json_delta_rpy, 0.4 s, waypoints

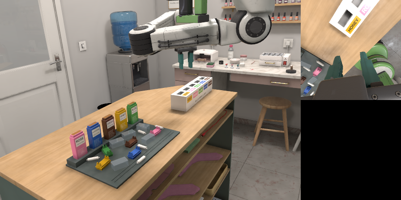R 683 -55 249, 0 -1 -100, -40 -92 1, 37. Base. Camera -157 830 531, 74 -58 -35, -63 -77 -6

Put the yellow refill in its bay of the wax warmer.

{"arm": {"position": {"x": 14.0, "y": 140.9, "z": -33.4}, "rotation": {"roll": 0.4, "pitch": -0.5, "yaw": -18.6}}, "base": {"forward": 0.1, "left": 0.0, "turn_left": 0.0}}
